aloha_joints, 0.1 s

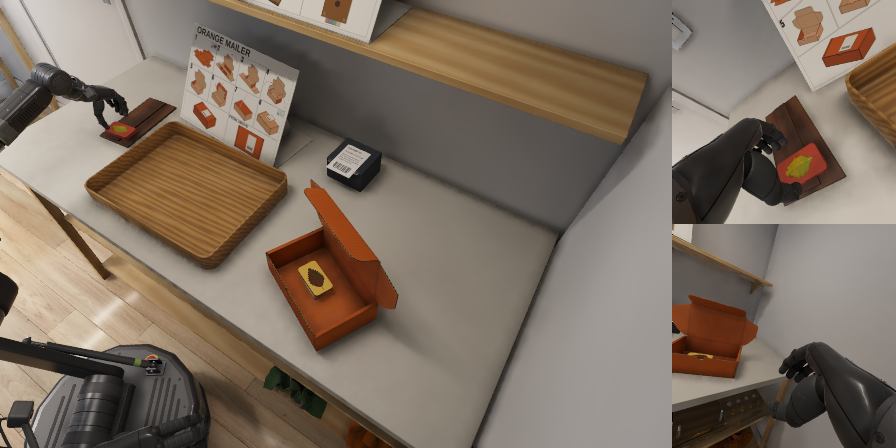R joints 53 76 -72 130 4 -30 97, 457 -199 203, 43 45 -78, 86 6 50, 42, tips 15 19 124, 21 75 125, 4 76 125, -12 76 122, -27 78 109. L joints -41 27 77 96 46 -67 6, 35 734 63, 0 0 -100, -46 -89 0, 59, tips 15 -10 125, 21 -84 126, 4 -84 126, -13 -85 122, -27 -87 110. Torso joints 307. Base. Camera 678 -361 894, 3 62 -78, 100 -4 1
[-0.721, 0.473, 1.352, 1.676, 0.803, -1.176, 0.102, 0.61, 0.015, -0.010, 0.125, 0.021, -0.084, 0.126, 0.004, -0.084, 0.126, -0.013, -0.085, 0.122, -0.027, -0.087, 0.110, 0.931, 1.324, -1.252, 2.267, 0.062, -0.530, 1.695, 0.43, 0.015, 0.019, 0.124, 0.021, 0.075, 0.125, 0.004, 0.076, 0.125, -0.012, 0.076, 0.122, -0.027, 0.078, 0.109, 0.307, 0.000, 0.000, 0.000]

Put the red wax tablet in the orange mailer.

[-0.685, 0.443, 1.299, 1.638, 0.770, -1.109, 0.083, 0.61, 0.015, -0.009, 0.125, 0.021, -0.085, 0.126, 0.004, -0.085, 0.126, -0.013, -0.085, 0.122, -0.027, -0.088, 0.109, 0.929, 1.325, -1.251, 2.268, 0.059, -0.529, 1.698, 0.44, 0.015, 0.019, 0.125, 0.021, 0.075, 0.125, 0.004, 0.076, 0.125, -0.012, 0.076, 0.122, -0.027, 0.078, 0.109, 0.307, 0.000, 0.000, 0.000]
